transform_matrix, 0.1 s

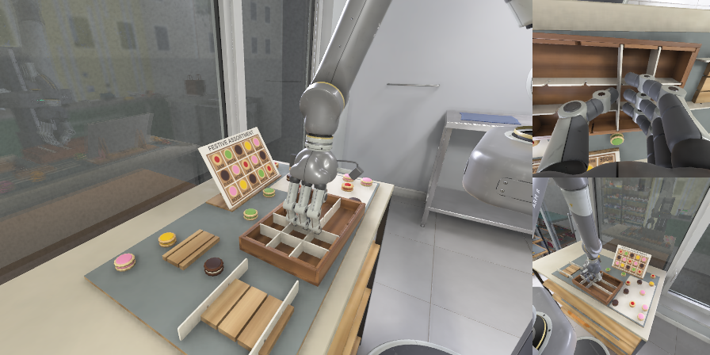R 422 224 65, -2 13 -99, -16 98 14, 8, tips 0 -17 175, 30 14 178, 0 14 178, -30 14 178. Base. Camera 123 677 414, 64 -65 -41, -72 -69 -1
matrix: -0.987 -0.162 -0.019 0.422 -0.163 0.977 0.135 0.224 -0.003 0.136 -0.991 0.065; gripper: 0.008; thumb: 0.000 -0.017 0.175; index: 0.030 0.014 0.178; middle: 0.000 0.014 0.178; ring: -0.030 0.014 0.178
base: 0.000 0.000 0.000

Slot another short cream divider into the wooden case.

matrix: -0.995 -0.102 -0.011 0.421 -0.103 0.985 0.136 0.237 -0.003 0.136 -0.991 0.088; gripper: 0.010; thumb: 0.000 -0.018 0.176; index: 0.030 0.016 0.178; middle: 0.000 0.016 0.178; ring: -0.030 0.017 0.178
